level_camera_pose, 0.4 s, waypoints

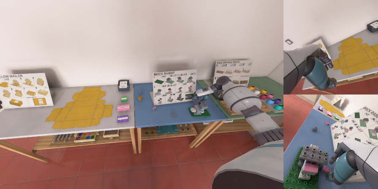R 502 659 594, 0 100 0, -97 0 25, 15, tips 21 33 153, 23 83 155, 9 54 93. L -613 317 235, 0 100 1, 32 1 -95, 36, tips 21 -30 154, 30 -86 154, 5 -87 154. Base. Camera 711, 0 69 73, 100 0 0
R625665399500600500403500525015t500500500i500500500m500500500 L347579309500600501532501405036t500500500i500500500m500500500 B500500500

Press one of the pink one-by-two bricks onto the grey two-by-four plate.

R626665399500600500403500525015 Li500499500
